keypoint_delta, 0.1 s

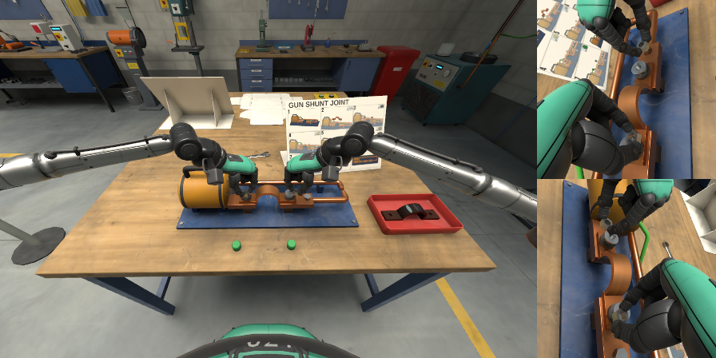R 80 389 349, 0 100 -1, -86 1 51, 4, tips 15 34 124, 15 60 125, 7 44 63, -10 41 57, -21 41 52. L -65 389 344, 1 100 -1, -85 0 -52, 4, tips 15 -33 124, 15 -60 126, 7 -44 64, -9 -41 57, -21 -40 52. Base. Head 0 42. Camera 521, 0 70 71, 100 0 0

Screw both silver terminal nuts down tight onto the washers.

R489494525496500503503500498t501514495i502486495m500501499r500500500l500500500 L493493527503499503496499498t501486495i502514495m500499499r499499499l500500500 B500500500
